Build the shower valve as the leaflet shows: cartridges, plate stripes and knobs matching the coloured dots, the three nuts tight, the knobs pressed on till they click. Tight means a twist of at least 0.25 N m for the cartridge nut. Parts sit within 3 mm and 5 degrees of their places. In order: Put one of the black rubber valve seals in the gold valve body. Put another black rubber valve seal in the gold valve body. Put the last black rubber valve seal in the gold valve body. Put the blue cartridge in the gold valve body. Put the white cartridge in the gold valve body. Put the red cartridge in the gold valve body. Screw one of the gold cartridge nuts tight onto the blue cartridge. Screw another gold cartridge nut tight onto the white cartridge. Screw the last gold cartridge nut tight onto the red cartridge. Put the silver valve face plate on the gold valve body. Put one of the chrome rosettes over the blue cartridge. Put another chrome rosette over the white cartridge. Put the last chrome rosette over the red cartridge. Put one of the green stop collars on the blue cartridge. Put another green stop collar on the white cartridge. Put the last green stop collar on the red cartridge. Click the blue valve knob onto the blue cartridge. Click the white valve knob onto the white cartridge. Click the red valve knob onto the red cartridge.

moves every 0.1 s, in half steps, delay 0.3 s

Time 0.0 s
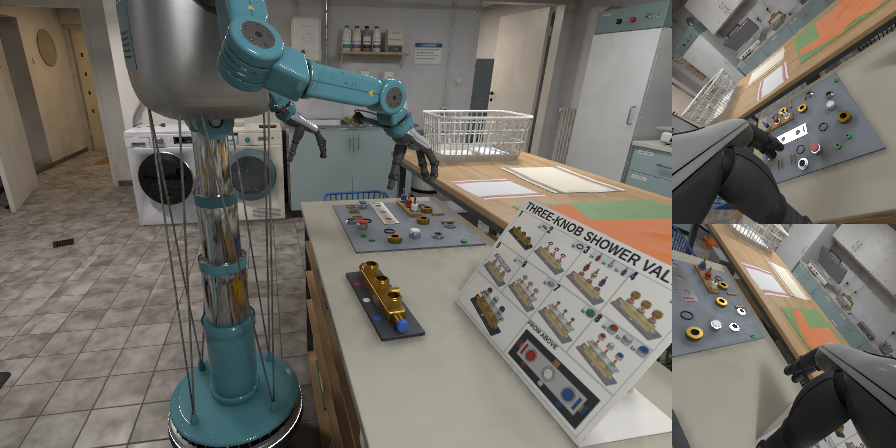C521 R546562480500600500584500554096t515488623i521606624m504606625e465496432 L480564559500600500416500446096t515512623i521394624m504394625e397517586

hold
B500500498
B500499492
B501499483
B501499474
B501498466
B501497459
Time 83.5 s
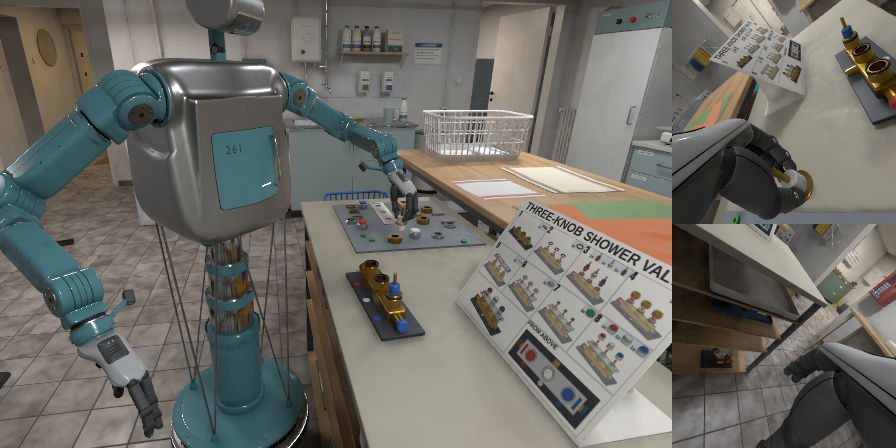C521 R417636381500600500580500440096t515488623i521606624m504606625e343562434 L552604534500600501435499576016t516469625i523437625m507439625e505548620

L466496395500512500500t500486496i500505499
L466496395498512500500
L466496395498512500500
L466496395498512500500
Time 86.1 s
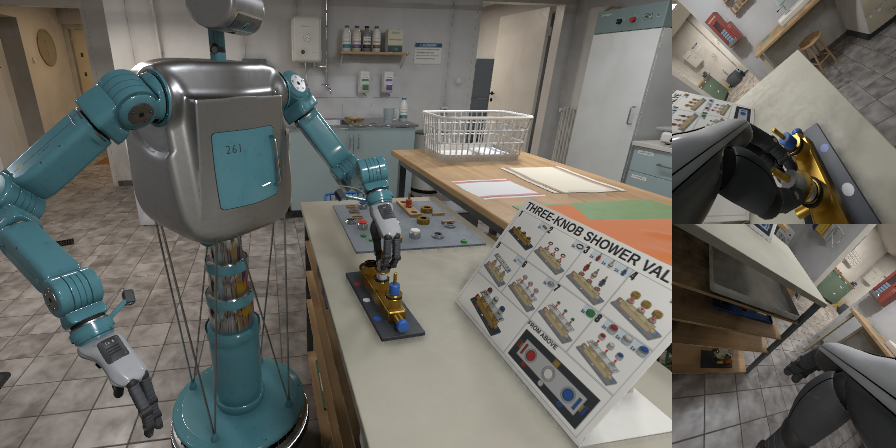C521 R417636381500600500580500440096t515488623i521606624m504606625e343562434 L531607464500600500459500591016t516469625i524437625m507439625e512576556

L500512500
L500512500
L500510500
hold
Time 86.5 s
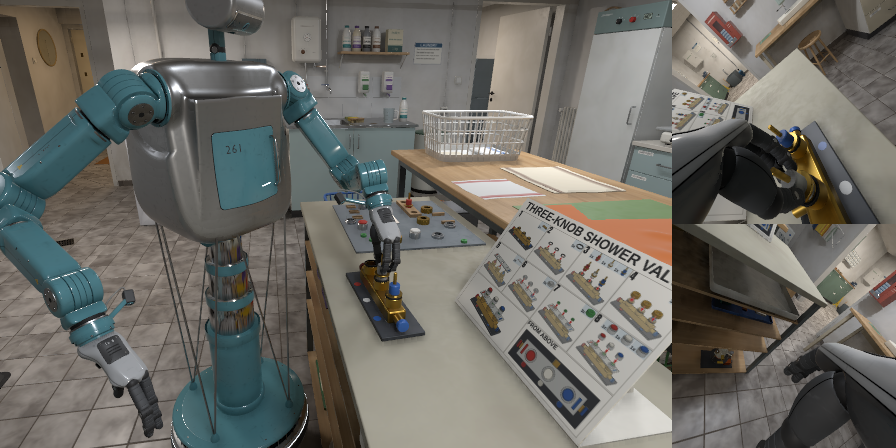C521 R417636381500600500580500440096t515488623i521606624m504606625e343562434 L531610464500600500459500591016t516469625i524437625m507439625e511577557

L498502500
hold
hold
Lt500490497i499503499m499507497
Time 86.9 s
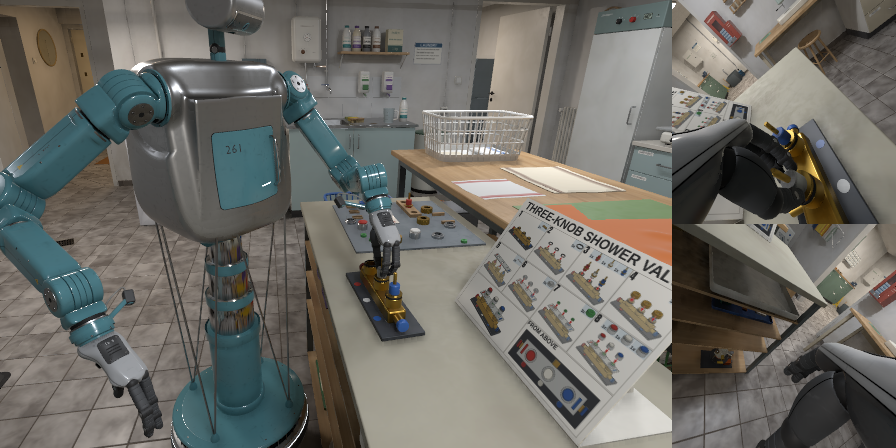C521 R417636381500600500580500440096t515488623i521606624m504606625e343562434 L531612464500600500459500591016t516469625i524437625m507439625e511577557

L500500500t500497499i500501500m500502499
Lt500501500i500499500m500499500
L500496500t500501500i500499500m500499500
L500480500t500502500i500498500m500498500
L502462500t500502500i500497500m500498500
L502444500t500506500i500494500m500493500
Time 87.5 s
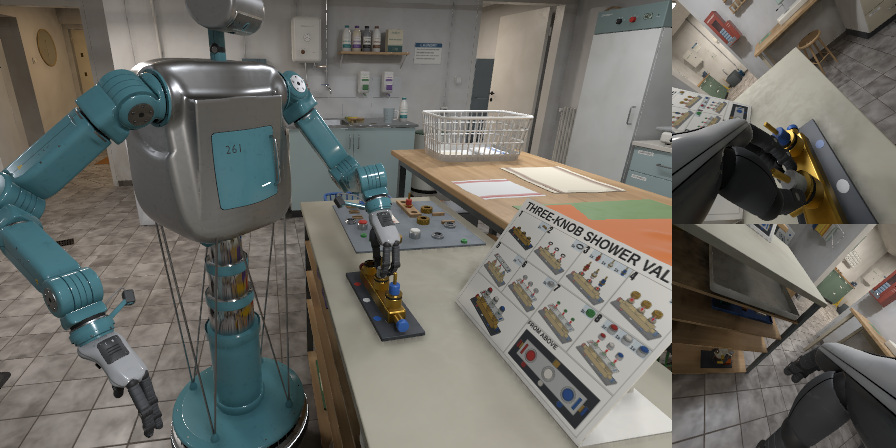C521 R417636381500600500580500440096t515488623i521606624m504606625e343562434 L531612464500600500459500591019t516471625i524436625m506438626e511577557

L502436502t500508500i500491500m500490500
L506448509500498500500i500494500
L510470522500496500500
L525484546500492500500t500501500
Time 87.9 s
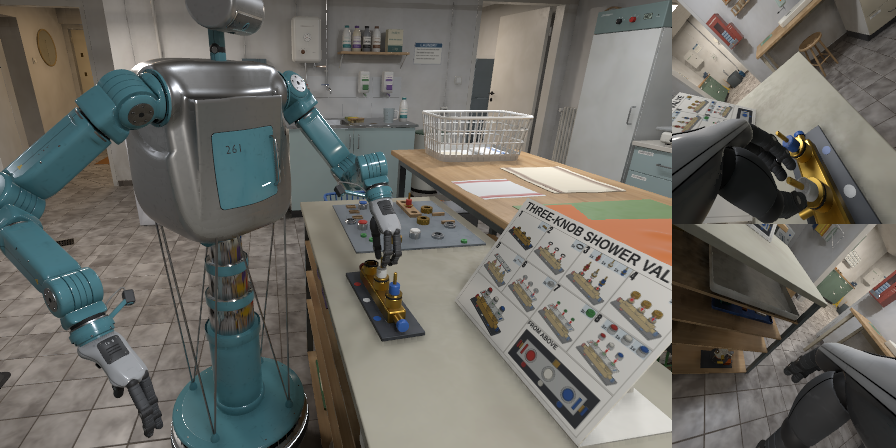C521 R417636381500600500580500440096t515488623i521606624m504606625e343562434 L531603464500600500459500591029t516475625i524431625m506433626e513576556

L536492571500488500500
L543498589500484500500
L547500599500484500500i499500500
L548500603502484502500
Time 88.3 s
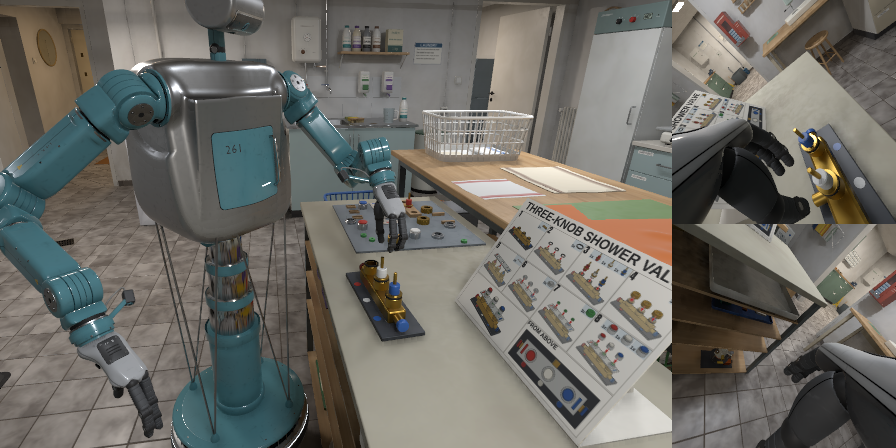C521 R417636381500600500580500440096t515488623i521606624m504606625e343562434 L534596471500600500456500590039t515480625i524426625m506427626e515574559

L546500605502482502500
L544500606500482500500
L542500606500482500500
L541502606502482500500
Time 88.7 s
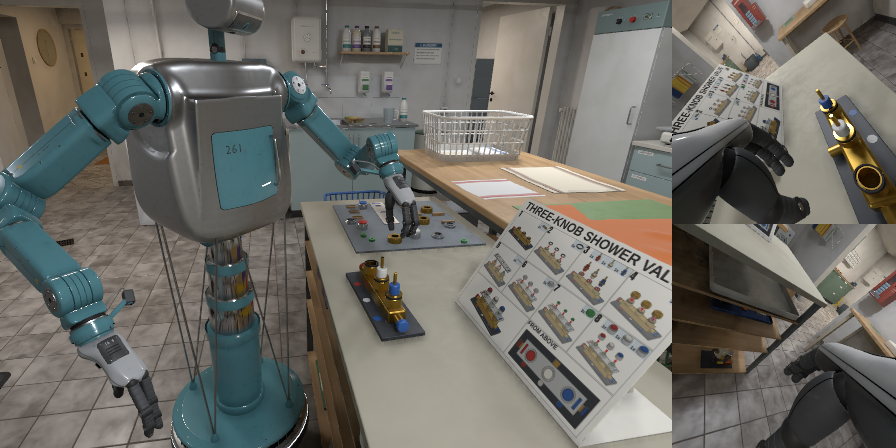C521 R417636381500600500580500440096t515488623i521606624m504606625e343562434 L544596492500600500445500584039t515480625i524426625m506427626e516572577

L541502606502482500500
L539502607500482500500
L537504609500482500500
L535504609502482500500
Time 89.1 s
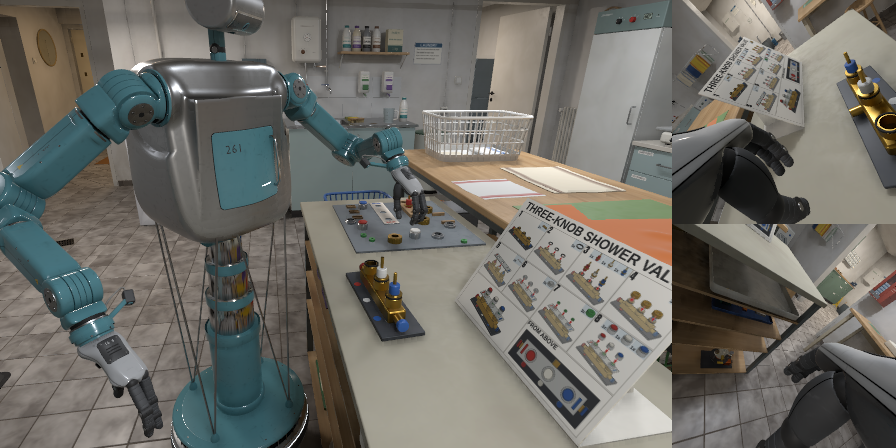C521 R417636381500600500580500440096t515488623i521606624m504606625e343562434 L553596515500600500435500576039t515480625i523426625m506427626e513565597

L533502610502482500500
L531504608500482500500
L529506611500482500500e447488541
L529506612502480500500
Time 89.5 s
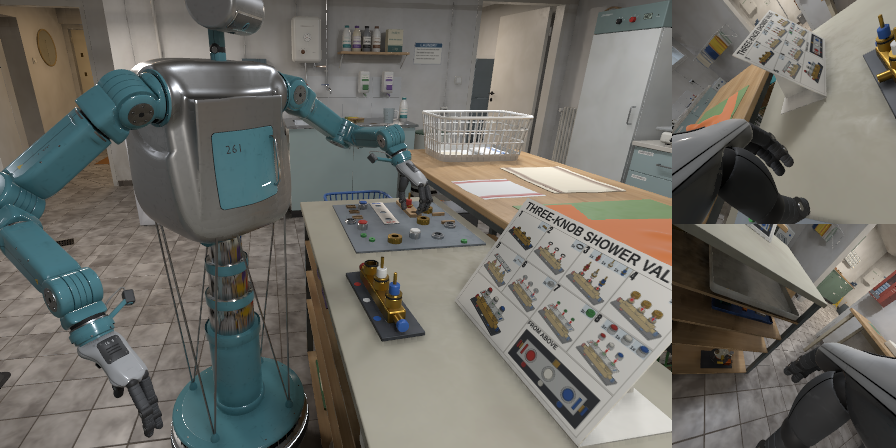C521 R417636381500600500580500440096t515488623i521606624m504606625e343562434 L561597538500600500425500566039t515480625i523426625m506427626e507554615

L528504613502480500500
L523506612502482502500
L521508612502482502500
L521508612502482500500
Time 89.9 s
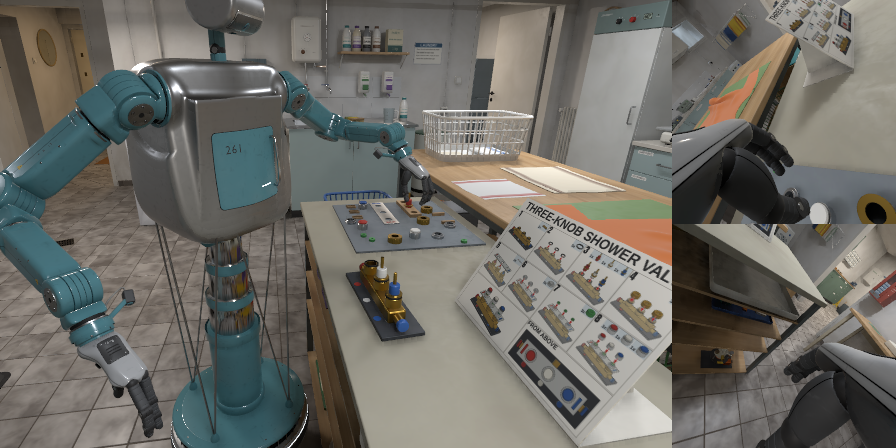C521 R417636381500600500580500440096t515488623i521606624m504606625e343562434 L566598558500600499418500557039t515480625i523426625m506427626e496550625

L519506612502482500500
L517508613502482500500
L515510613502482500500
L515510613500482500500
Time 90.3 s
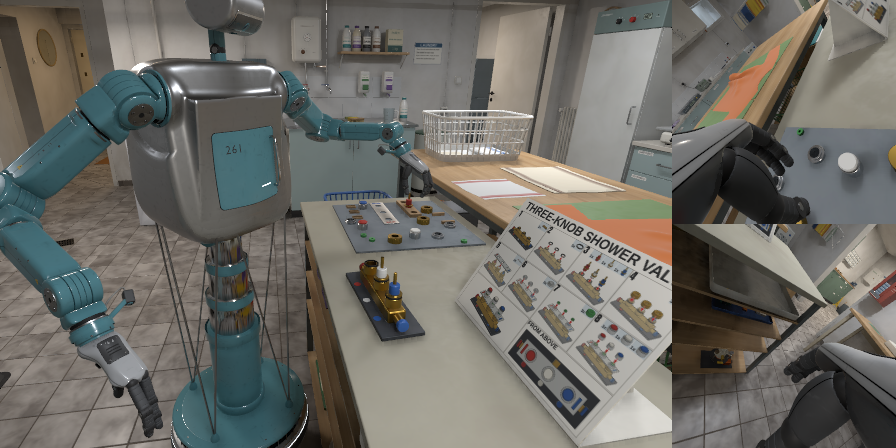C521 R417636381500600500580500440096t515488623i521606624m504606625e343562434 L571599582500600500411500546039t515480625i523426625m506427626e486551628

L513510612500482500500
L511514612502482500500
L509518610502482500500e502494502
L506520597502484500500e508494500
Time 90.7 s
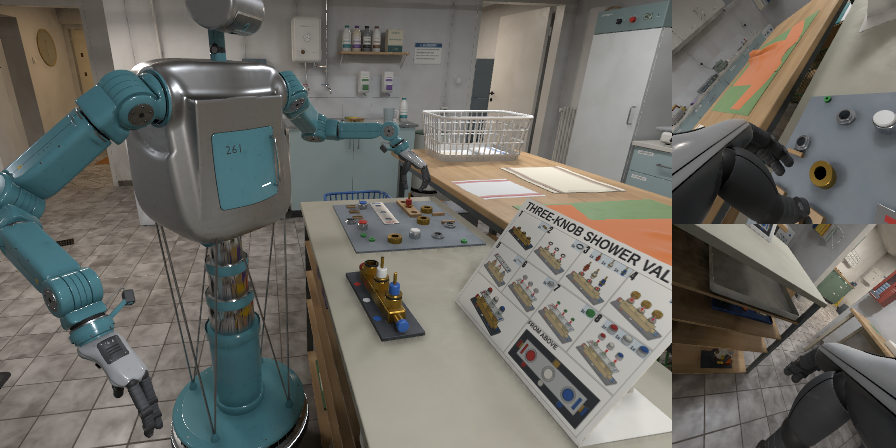C521 R417636381500600500580500440096t515488623i521606624m504606625e343562434 L574601609500600499405500532039t515480625i523426625m506427626e482551629

L504522577502488500500e510498498
L503526546
L502524520502496500500
L501514504
